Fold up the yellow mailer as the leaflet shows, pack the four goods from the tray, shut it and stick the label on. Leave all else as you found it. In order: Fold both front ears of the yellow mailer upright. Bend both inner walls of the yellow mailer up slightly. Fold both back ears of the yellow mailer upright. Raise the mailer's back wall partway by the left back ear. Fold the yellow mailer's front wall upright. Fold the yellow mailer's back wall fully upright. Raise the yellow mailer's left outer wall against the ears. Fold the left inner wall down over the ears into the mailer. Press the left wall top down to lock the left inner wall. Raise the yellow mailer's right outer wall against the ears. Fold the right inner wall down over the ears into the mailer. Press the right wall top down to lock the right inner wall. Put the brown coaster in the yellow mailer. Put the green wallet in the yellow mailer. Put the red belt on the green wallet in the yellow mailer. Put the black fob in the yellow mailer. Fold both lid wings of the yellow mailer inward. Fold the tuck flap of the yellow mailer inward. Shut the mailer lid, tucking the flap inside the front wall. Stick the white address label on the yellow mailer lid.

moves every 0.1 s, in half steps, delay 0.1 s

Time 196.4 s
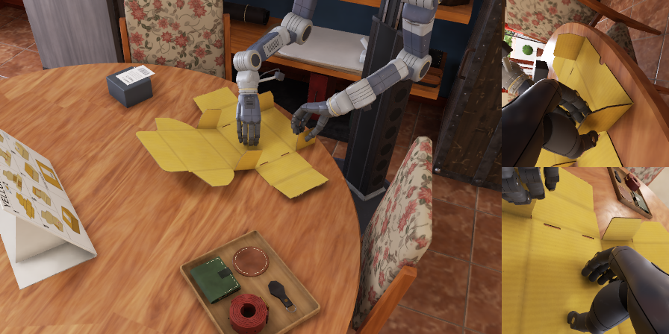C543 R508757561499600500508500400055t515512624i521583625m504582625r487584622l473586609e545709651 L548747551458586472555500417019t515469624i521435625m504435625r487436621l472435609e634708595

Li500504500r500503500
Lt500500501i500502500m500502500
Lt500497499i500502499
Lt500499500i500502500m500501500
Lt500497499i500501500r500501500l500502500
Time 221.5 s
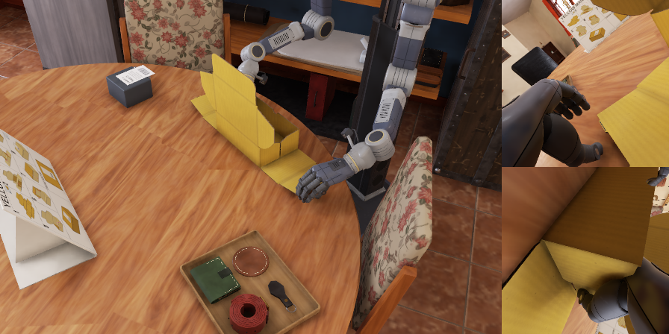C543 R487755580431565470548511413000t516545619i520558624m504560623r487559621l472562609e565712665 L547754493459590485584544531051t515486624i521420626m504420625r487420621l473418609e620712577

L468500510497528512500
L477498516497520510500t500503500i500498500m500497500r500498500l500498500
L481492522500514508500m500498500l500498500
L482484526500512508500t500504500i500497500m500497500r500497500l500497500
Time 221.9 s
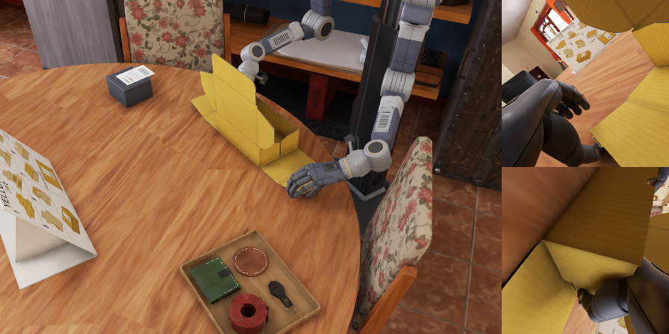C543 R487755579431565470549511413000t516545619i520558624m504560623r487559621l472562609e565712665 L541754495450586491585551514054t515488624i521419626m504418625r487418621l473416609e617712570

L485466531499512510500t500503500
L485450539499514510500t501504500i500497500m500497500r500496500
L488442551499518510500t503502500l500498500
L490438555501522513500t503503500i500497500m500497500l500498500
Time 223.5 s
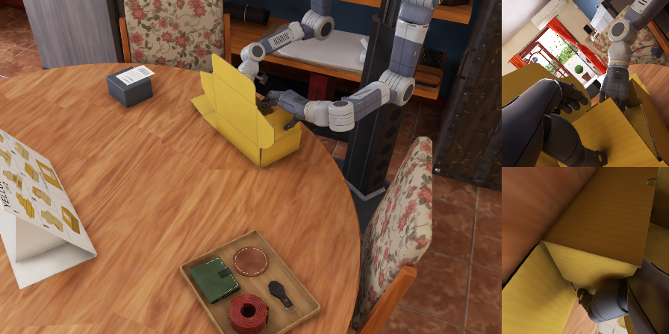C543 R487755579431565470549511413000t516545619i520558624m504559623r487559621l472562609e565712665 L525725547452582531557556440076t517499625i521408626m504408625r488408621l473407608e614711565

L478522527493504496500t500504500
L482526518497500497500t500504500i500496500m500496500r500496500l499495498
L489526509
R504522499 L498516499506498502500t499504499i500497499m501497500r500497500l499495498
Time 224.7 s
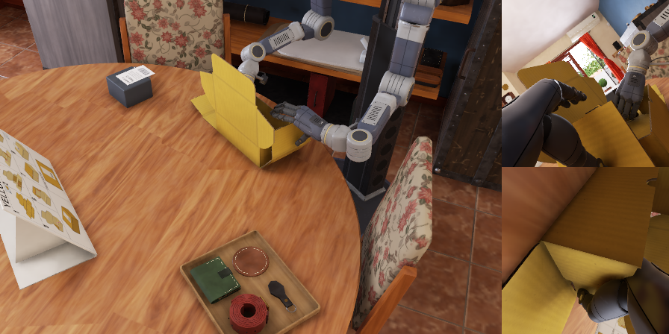C543 R487755579431565470548511413000t516545619i520559624m504559623r487559621l472562609e565712665 L534727534438565544552576461096t515515622i521400626m504396625r487395621l473399604e615711564

L510506486t500497502
Lt500496502
hold
Lt500498501
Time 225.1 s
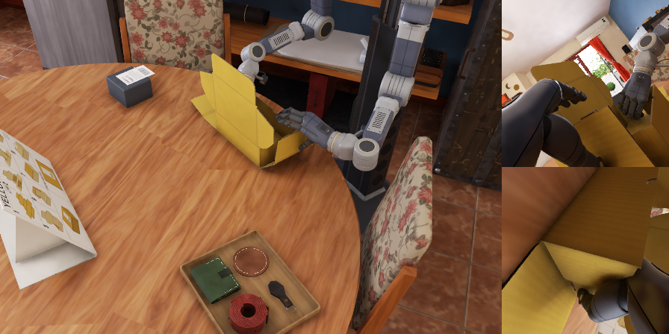C543 R487755579431565470548511413000t516545619i520559624m504559623r487559621l472562609e565712665 L536728532435561544551579465096t515513623i521400626m504395625r487394621l473400604e615711563

L498502499i500495498l499496498
L504514499501500502500
L510524501503500505500i500494498m500499500r500499500
L514530510504504509500
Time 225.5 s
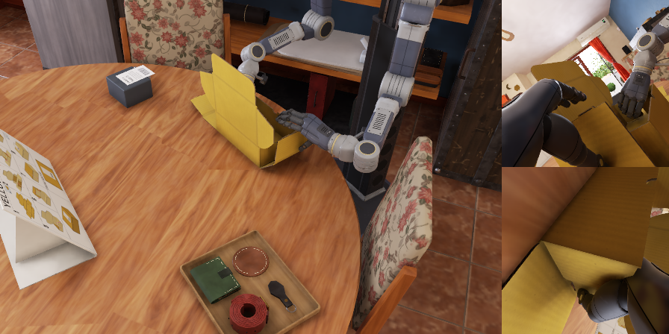C543 R487755579431565470549511413000t516545619i520559624m504559623r487559620l472562609e565712665 L537730531434560545550580466096t515512623i521399626m504395625r487394621l472396603e615711563

L513526520504512516500i500496499
L502506538500520523500
L487486552495526526500i499500500r500504500l500502501
L480480555493526525500t500495502i500503501m500502500r500507500l500505503
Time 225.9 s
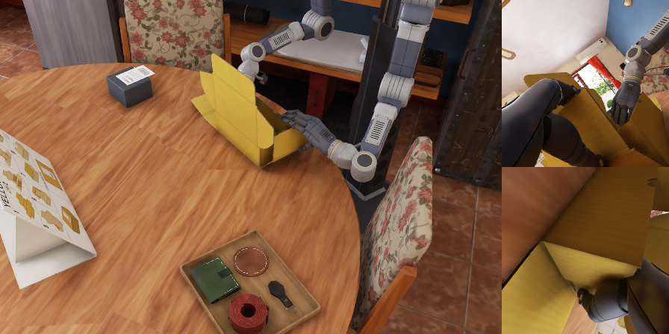C543 R487755579431565470549511413000t516545619i520559624m504559623r487559620l472562609e565712665 L539732537432550553534586462096t515512623i521395625m504394625r487393621l472396602e614711562

L480484546491522523500t500492502i500505501
L486494534493516517500i500504501m500503500r500504500
L490500520495510509500t500492502i500504501m500504500r500504500l500503501
L495502509497506503500t500493502i500503501l500503501
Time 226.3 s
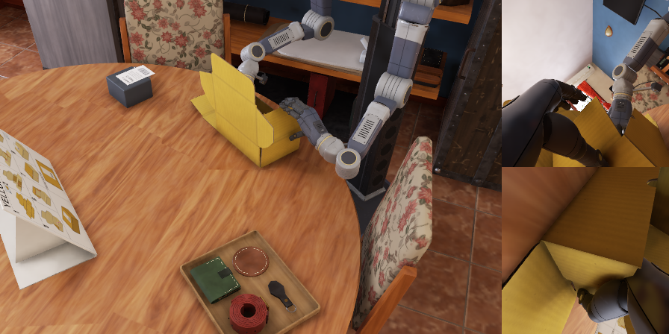C543 R487755579431565469549511413000t516545619i520559624m504559623r487559620l472562609e565712665 L536730546433544560515587454094t515508624i521400626m504397625r487401621l472401605e612710560

L497504503498504501500t500493502i500503500m500503500
L498506501496504499500t501492502i500503500m500502500
L498506499496504499500t501491502i500503500m500502500r500501500
L498506499496504499500t501490501i500503500m500502500r500502500l500501501
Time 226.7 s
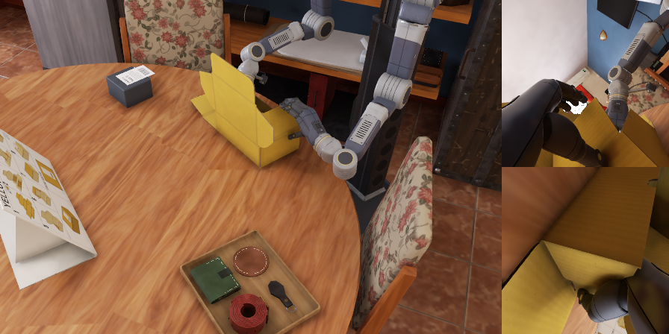C543 R487755579431565469549511413000t516545619i520559624m504559623r487559620l472562609e565712665 L536730547435545561513586451086t514504625i521405626m504400625r487403621l472404606e611710559

L498506501496504499500t501490501i500503500m500502500
L497506503495502496500t501490501i500503500m500503500r500502500
L496506505490498493500t501489501i500504500m500504500r500502500l500502501
L493508509481494486500t501488500i500505500m500504500r500503500l500502501
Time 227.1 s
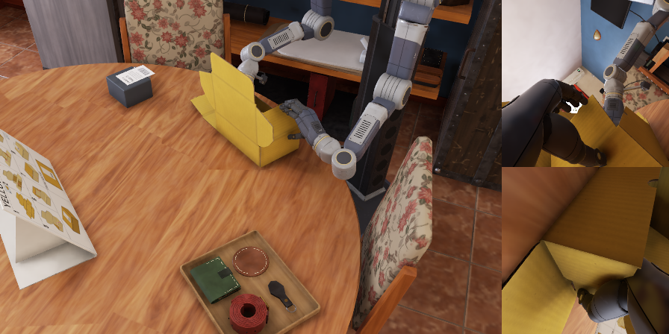C543 R487755579431565469549511414000t516545619i520559624m504559623r487559620l472562609e565712665 L536732546436549560514583447077t514498626i521408626m504403625r487405621l472404607e610709558

L490510512472492482500t501488500m500503500l500502501
L488510513465490476500t501496500i500500499m500501500r500503500l500502501
L487512515461486470500t501502499i500498499l500502501
L485516516457484467500t501501499i500499499m500501500r500503500l500502501
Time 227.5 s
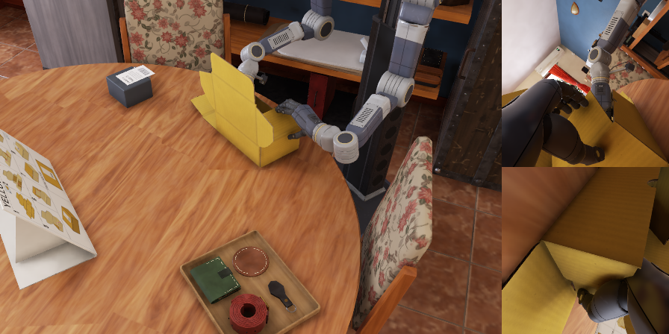C543 R487755579431565469549511413000t516545619i520559624m504559623r487559620l472562609e565712665 L534734547442570542529566431069t514493626i521412626m504407625r488409621l472407608e614711563

L483518516454482466500t501499499m500502500r500503500l500503501
L484520512454482466500t501497500i500503500m500503500r500504500l500504501
L487522511454482466500t500496500i500504500m500504500r500504500l500504501
L487524509454482466500t500495500i500505500m500504500r500504500l500503500
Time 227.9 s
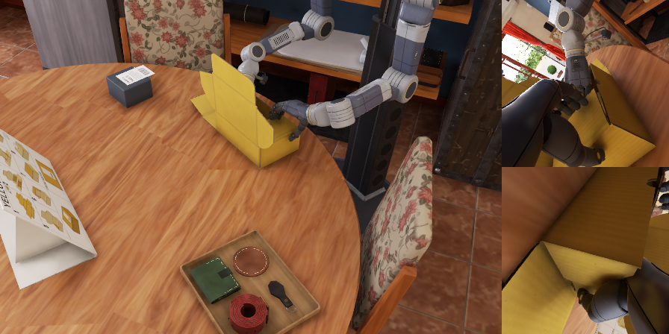C543 R487755579431565470549511413000t516545619i520559624m504559623r487559620l472562609e565712665 L532739549460591508551530419068t515493625i521411625m504409625r488413621l472411609e618712570

L488528507454482466500t500495500i500505500r500503500l500503500
L489532503457484467500t501493499i500506500m500503500r500503500l500503500
L489530501463486471500t501492499i500506500m500504500r500503500l500503500
L492526498469488477500t501490499i500506500m500505500r500504500l500503500
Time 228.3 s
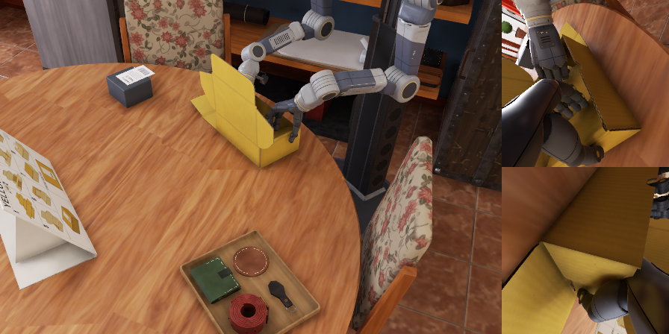C543 R487755579430565470548511413000t516545619i520559624m504559623r487559620l472562609e565712665 L531745549484595473563489423060t515490625i521416625m504413625r488417621l473415609e619712571

L497522497476492483500t501488499i500508500m500506500r500505500l500504500
L499518498485494487500t501486499i500508500m500506500r500505500l500504500
L501516498491496493500t501485498i500508499m500506499r500505500l500504500
L502516499t501483498i500509499m500505499r500504500l500504500
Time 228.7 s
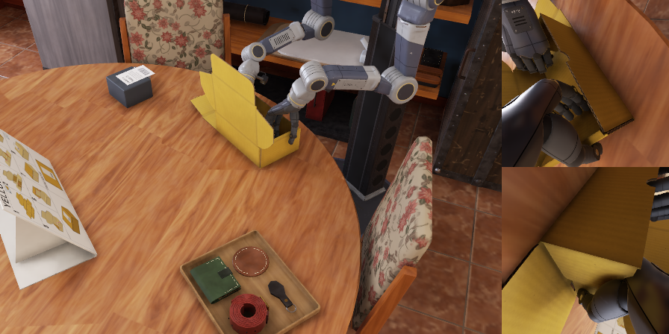C543 R487755579430565470548511413000t516545619i520559624m504559623r487559620l472562609e565712665 L531748547497591458566470431049t515485624i521422625m504420625r488422621l473420609e617712570

L502514499502502499500t502483498i500509499m500505499r500504500l500504500
L502512499506502502500t502483498i500509499m500505500r500504500l500504500
L503510497509504507500t502483497i500509499m500505500r500504500l500504500
L505510497512506510500t502482497i500510499m500505500r500504500l500504500
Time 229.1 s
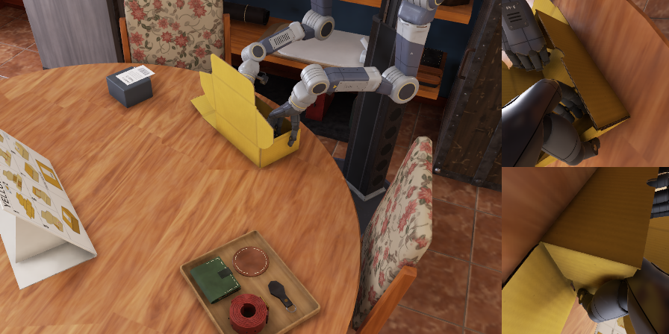C543 R487755579430565470548511413000t516545619i520559624m504559623r487559620l472562609e565712665 L532750546496591459566472430035t515478623i521428625m504426624r488427621l473425609e618712570

L505508495517508513500t502482496i500510498m500505499r500504500l500504500
L505508495521508514500t503481495i500510498m500505499r500505500l500505500
L505508495520508516500t503481494i499510497m500505499r500505500l500505500
L505506497520510516500t503481495i499510498m500505500
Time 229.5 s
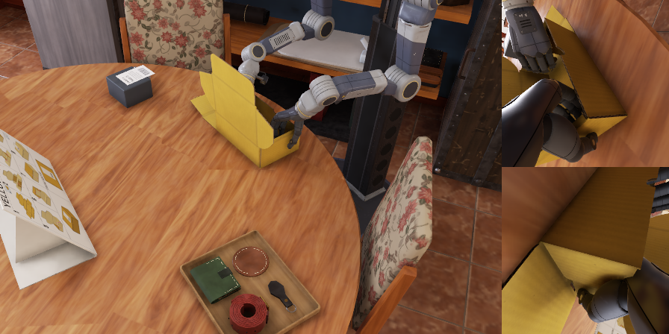C543 R487755579430565470548511413000t516545619i520559624m504559623r487559620l472562609e565712665 L534751545485594471564487424021t515470622i521436624m504432624r488433621l473431609e620712573

L505506497520512516500t503482495i499509498m500504500r500503500l500503500
L502506499521514514500t504482495i500509498m500504500r500503500l500503500
L502506499521514514500t504481493i500510497m500505499r500504500l500504500
L502504501519514514500t504481493i500510497m500505499r500504500l500504500
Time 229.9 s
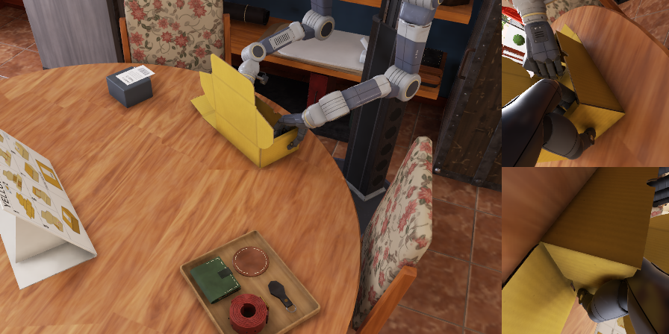C543 R487755579430565470548511413000t516545619i520559624m504559623r487559620l472562609e565712665 L535751543472595486558505419009t515464622i520442623m504438623r488437621l473435609e620712573

L499502502518514511500t503480492i500509497m500504499r500504500l500504500
L499502502516514509500t504480492i500512496m500504499
L499502504510510507500t504479491i500513495m500504499r500502500l500503500
L496502505500504500500t504478491i499516494m500505499r500502500
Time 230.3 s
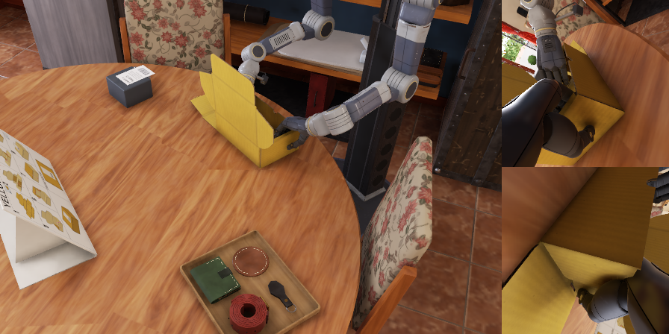C543 R487755579430565470548511413000t516545619i520559624m504559623r487558620l472562609e565712665 L535751543464593500550519415004t515461621i521442624m504441623r488441621l473439609e618712570

L496504507490500493500t503477490i499517493m500506498r500502500l500502500
L496504507477498485500r500502500
L494506507470496481500
L495506505472496482500
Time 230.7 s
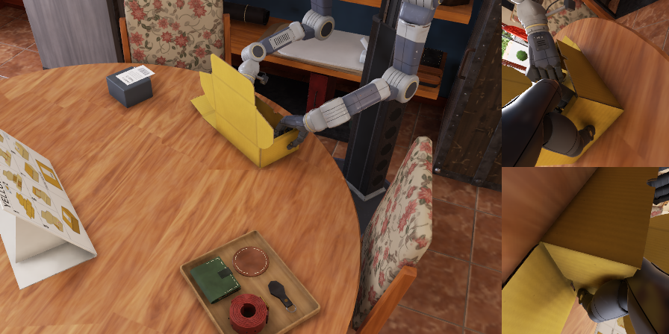C543 R487755579430565470548511413000t516545619i520559624m504559623r487559620l472562609e565712666 L535751543471595488552505414003t516461622i522442624m504443623r488443622l473441609e618712571

L497508503479496486500
L498508499490498493500
L498508499497500497500
hold
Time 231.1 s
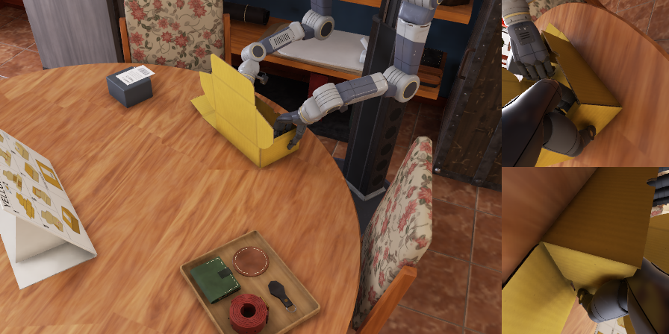C543 R487755579430565470548511413000t516545619i520559624m504559623r487559620l472562609e565712666 L535751543479595475554490416004t516461622i522442624m504443623r488444621l473441609e619712571

hold
R501514498497496503500t502515493i500490496m500497499
R498504499500496500500t502512495i500491497m500498500
R498498499498496499500t502509496i500493497m500499500r500499500
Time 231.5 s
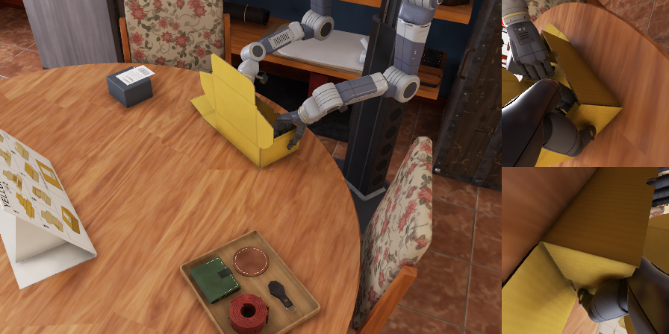C543 R487755579431566470549512414000t516545619i520559624m504559623r487558620l472562609e565712665 L535751543479595475554490416004t516462622i522443624m504444623r488444621l473441609e619712571

R500496500501498498500t501506498i500495499 L501508498
R502488501504498493500t500502499i500498500m500500499r501500500
R506478502508498486500t499500500i500501500r500501500l500501500
R507458504514500479500t499499500i500502500m500502500r500502500l500503500
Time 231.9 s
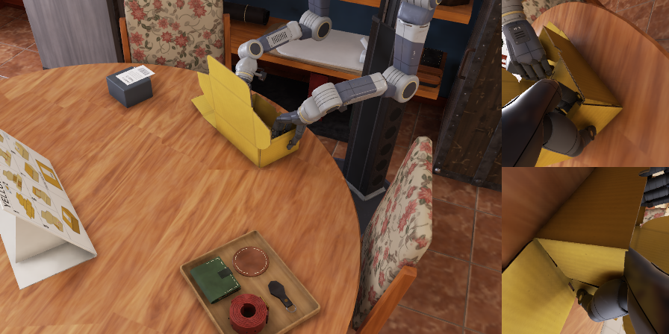C543 R487754580435570471551512415001t516544620i521560625m504560623r488559621l472562609e563712665 L535751543479595475554490416004t516462622i522443624m504444623r488444621l473441609e619712571

R511440505520500473500t499500499i500500499m500501500r499501500l500501500 Lt501476489m501505498
R516422501523500465500t500499499i500501499m500502500r500502500l500502500
R523416492521502456500t500497500i500503500m500503500r500503500l500503500
R534430468507504452500t500497500m500502500
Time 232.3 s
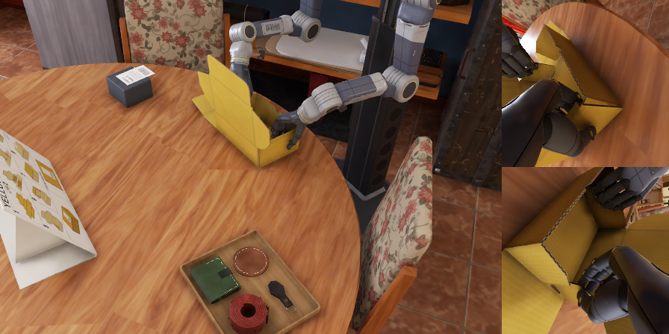C543 R491740580453586482554512416003t515543620i521561624m504561623r487561621l472564609e553711661 L534751543479595475554490416004t516462622i522443624m505444623r488444621l473441609e619712571

R547450445490506454500t500492502i500502501m500502501r500504500l500505500
R554468426476508454500t500490503i500502501m500502502r500504501
R557478416468508453500t500490504i500502501m500503502
R561486411470508458500t500493503r500502501
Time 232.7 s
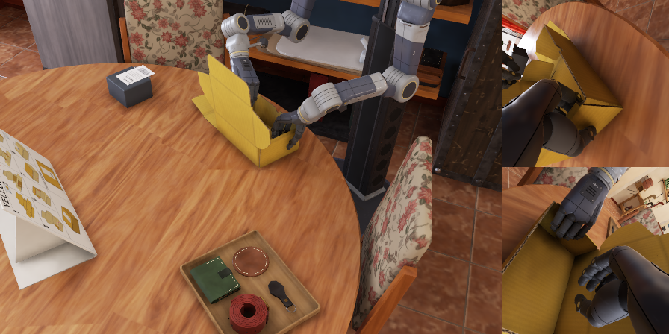C543 R502731567485595474550485415015t515534622i521564625m504564624r487565621l472569609e543709655 L534751543479595475554490416004t516462622i522443624m505444623r488444621l473441609e619712572

R561492411476508468500t500495501
R560498413483506480500i500501500
R557504418491504489500t500498500
R543506437 Lm500506497
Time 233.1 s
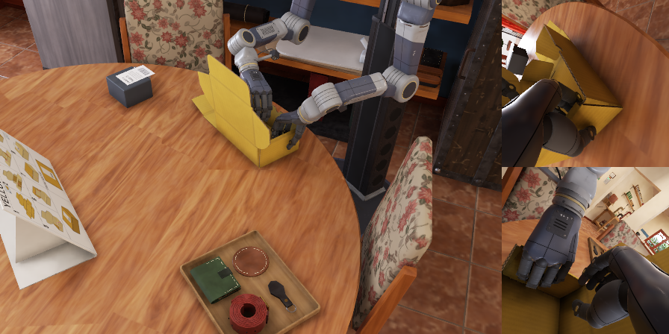C543 R515729547503592460540462416023t515528624i521566625m504566625r487567622l472569609e543708650 L534751543479595475554490416004t516462622i522443624m505444623r488444621l473441609e619712572

R529506458
R514504481
R505500495
hold
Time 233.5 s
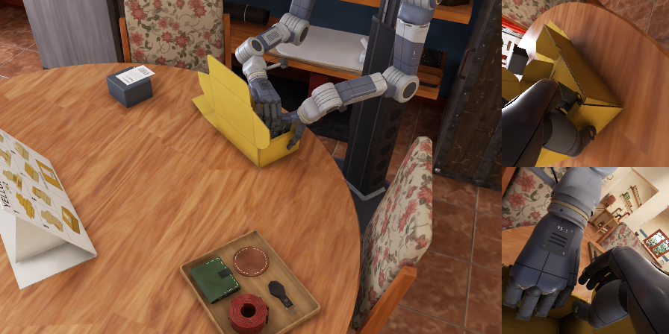C543 R520730540504591460539461417024t515527624i521566625m504566625r487567622l472569609e542707647 L534751543479595475553490416004t516462622i522443624m504444622r488444621l473441609e619712572

hold
hold
Lt501477490m500506496
R500500500
R500502500
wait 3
Rt504502501i500505501m500501500
Rt528515497i502523501m500513504r500506501
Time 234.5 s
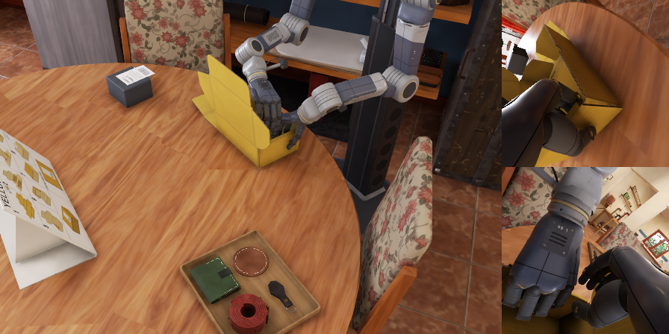C543 R520730540504591459539461417024t515527624i521566625m504566625r487567622l472569609e542707647 L534751543479595475554490416004t516462622i522443624m504444622r488444621l473441609e619712572

Rt547533485i504553491m500545503r498527502l497511499
Rt546550468i505559480m500564493r496556493l493526496
Rt527560455i504551472m501569474r496566478l490543484
Rt508553456i502528479r497546478l492538481 Lt503473487i498514494m500503500l499502499
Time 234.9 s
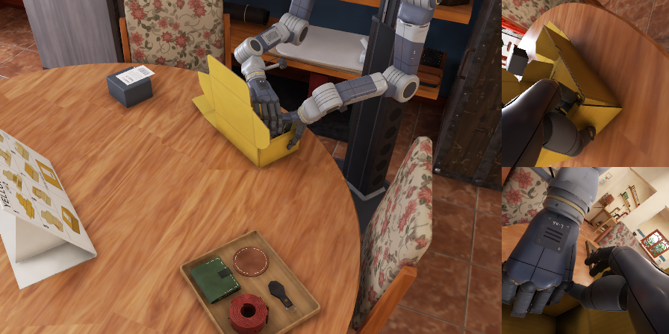C543 R518730539502591459539461416045t550550618i524615619m503608629r485595624l469581609e541707646 L535751543478594475553490416004t516462622i522443624m504444622r488444621l474442609e620712572

Rt494533469i501512489
Rt501510487i499499501m500504496r500505495 Lt503472486i499516494m500505499r500502500
Rt498494504i493477519m499479515r501492506l500501499
Rt495478512i490445529m499432519r502457519l502479512 Lm501506498r500504498
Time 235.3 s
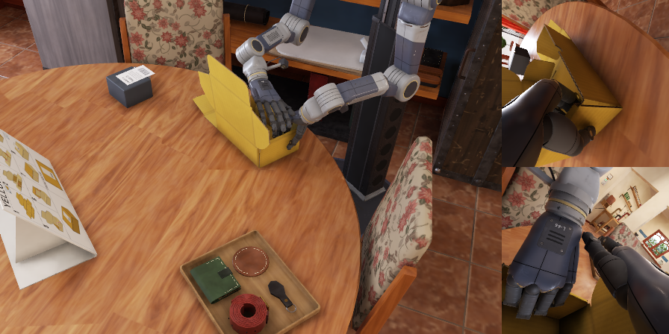C543 R521730540503591459539461417028t558602576i526641599m504651604r482640602l461618590e542707647 L535751543477594474554490416004t515461622i521443624m504443623r488444622l473444608e620712572

Rt484465511i493419522m501401488r505414501l509442510
Rt473456502i498429507m502420458r506414463l515425480
Rt474461496i500458497m503461452r505446446l512445460
Rt477471495i501485497l509478464
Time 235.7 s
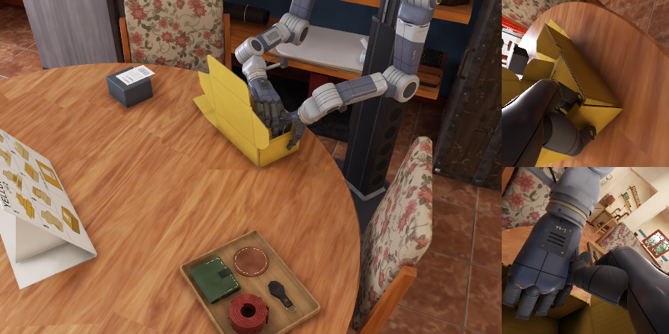C543 R520730540504591459539461417000t542572585i517564628m505552601r488556605l468560599e542707647 L534751543479594475554490416003t516462623i523443624m505444623r487445621l473444608e619712572

Rt487486496i500496499r501498486l504497485
Rt496497498i501496499l501500494
R502502492t500499499i500498499l501500496 Lt502476489i497514495r501501500l499499501
R505512474499504502500 Lt502478491i497513496m500504499
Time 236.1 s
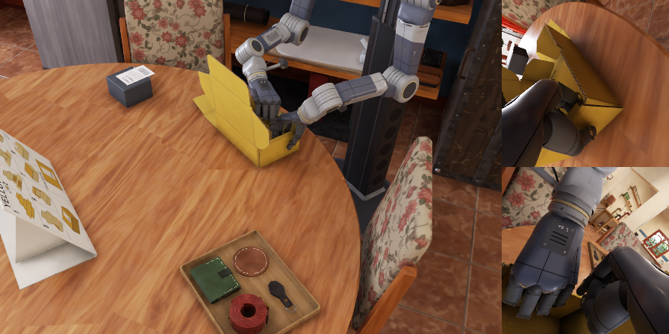C543 R520731540504591459539461417000t520544580i517548625m507544575r490540567l478538563e542707647 L534751543479595475554490416003t516462623i523443624m505444623r487445621l473444608e619712571

R504520470500506500500 Lt501480492i498512496m500503499
R502524484t500501500l500500499 Lt501481493i500511496r500501500l500501500
R501526498t500501500i500502501 L502508499499500498500t502482493
R499530504 L502508499495498496500t501483493i500510496
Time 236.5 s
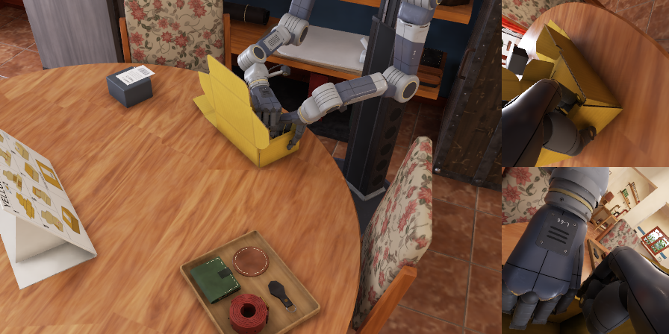C543 R521734535503591460537462415000t521543580i518545624m507544575r490540567l478538560e541706644 L535751543479595475553490416004t516462623i521443625m505444623r488445621l472443609e619712571

R498532506 L502510501491498493500m500502499l500501500
R498540508i499503501 L502512501490496493500t501484494
R498554506 L500512500488496490500i499509496
R496566505 L500512500488496490500
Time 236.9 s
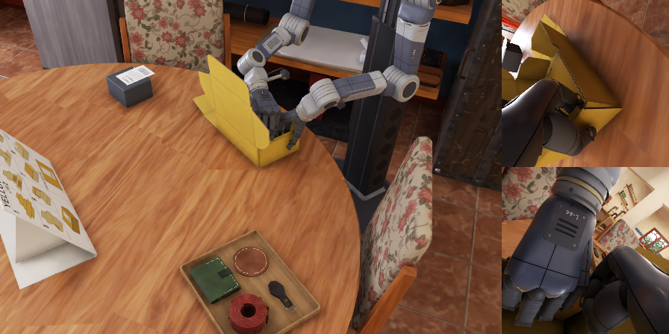C543 R521737535503590457537459416000t521544580i518547624m507544575r490540567l478538559e542707645 L535751543483593469555483418004t516463623i522443625m505444623r488445621l473444609e619712572

R496572505 L501512498491496493500t501488496i499507498m500501500r500499500
Ri500499500 L501512498495498495500t502490496i500505498r500501500
R494568498i500496499 Lt501494498i500503499
Ri501494499 L498510499501500496500t500498500i501500500m500499500r500501500
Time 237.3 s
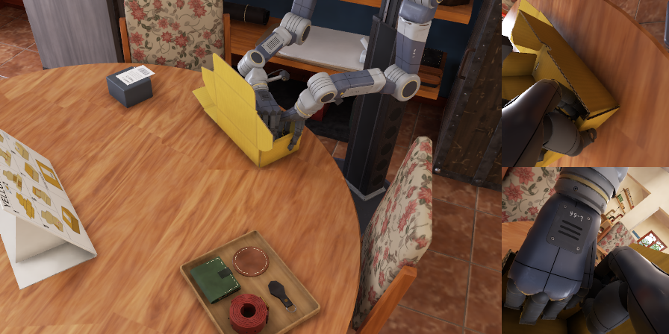C543 R521738537504589455537457418000t521544580i516558627m507544575r490540567l478538559e542707646 L535751543487591461557474422007t515465624i521443624m504444623r488445621l473444609e619712572

Ri501491498 L496508501t500499500i500498500m500498500r500498500l500498500
Ri502488497 L495508503i500499500
Ri502485496 Lt501498499i500499500m500498500r500497500l500498500
Ri502481495 L495506505m500498500r500498500l500498500
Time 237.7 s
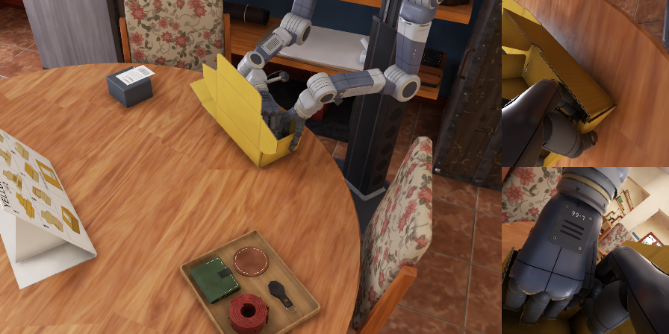C543 R521739536504589454538456418000t521544580i515563628m507544575r490540567l478538559e542707646 L535752543488591461557474422014t515470624i521440625m504442623r488444621l473443609e619712571

Ri502478494 L493506504499500498500t500497499i500498500m500496500r500496500l500497500
Ri503475493 L493504504t500496499i500499499m500498500r500497500l500497500
R488554499513504504500i504473492 L495504505
Ri505471492 Lt500495498
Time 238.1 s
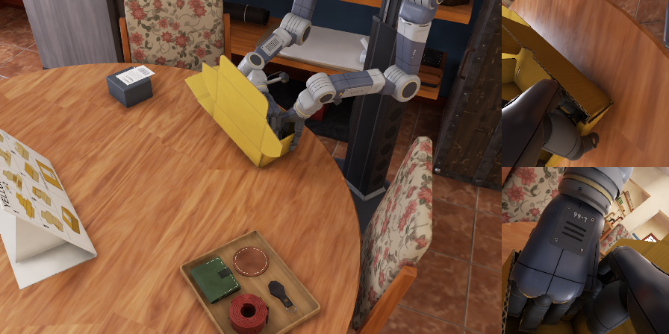C543 R522739536505589454538456419000t521544580i515565628m507544575r490540567l478538559e543707646 L535752543488591461557474422019t516472624i521437625m504439623r488440621l473440609e619712571

R490556499i505470491 Lt499494498
Ri503469490 Li500501500
Ri501468488 Lt499498500i500498501m500497502l500498500
Ri506471489 Lt501495500i500501500m500498502
